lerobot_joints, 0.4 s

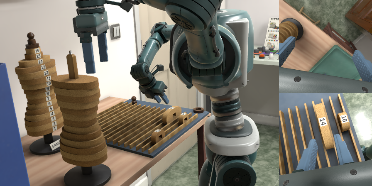R joints 83 55 -114 130 82 -105 18, 233 -304 140, -35 -50 -79, -86 50 6, 33. L joints -2 120 32 114 -50 100 -143, 316 327 468, 0 0 -100, 0 100 0, 110. Torso joints 489. Base. Camera 64 1143 654, 18 -94 -31, -98 -16 -8
{"right_j1.pos": 83.3, "right_j2.pos": 55.3, "right_j3.pos": -114.3, "right_j4.pos": 130.3, "right_j5.pos": 82.2, "right_j6.pos": -104.6, "right_j7.pos": 18.3, "right_grip.pos": 30, "left_j1.pos": -2.1, "left_j2.pos": 120.4, "left_j3.pos": 31.8, "left_j4.pos": 113.8, "left_j5.pos": -49.9, "left_j6.pos": 100.4, "left_j7.pos": -142.9, "left_grip.pos": 100, "t1.pos": 489.1, "forward.pos": 0.0, "left.pos": 0.0, "turn_left.pos": 0.0}

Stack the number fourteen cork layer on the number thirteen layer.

{"right_j1.pos": 80.8, "right_j2.pos": 54.7, "right_j3.pos": -119.4, "right_j4.pos": 131.0, "right_j5.pos": 73.8, "right_j6.pos": -105.4, "right_j7.pos": 19.1, "right_grip.pos": 30, "left_j1.pos": -2.1, "left_j2.pos": 120.4, "left_j3.pos": 31.8, "left_j4.pos": 113.9, "left_j5.pos": -49.9, "left_j6.pos": 100.4, "left_j7.pos": -142.9, "left_grip.pos": 100, "t1.pos": 489.3, "forward.pos": 0.1, "left.pos": 0.0, "turn_left.pos": 0.0}
